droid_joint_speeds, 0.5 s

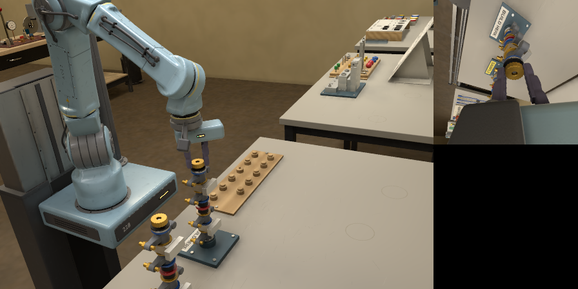R joints 47 11 46 118 -27 64 -145, 439 -47 247, 0 0 -100, 75 66 0, 27. Torso joints 541. Base. Camera 911 -698 666, -47 77 -43, 87 49 -9

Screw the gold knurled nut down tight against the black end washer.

[-0.18, -0.05, -0.18, 0.02, 0.07, -0.02, 1.07, 0.76, 0.000, 0.000, 0.000, 0.000]
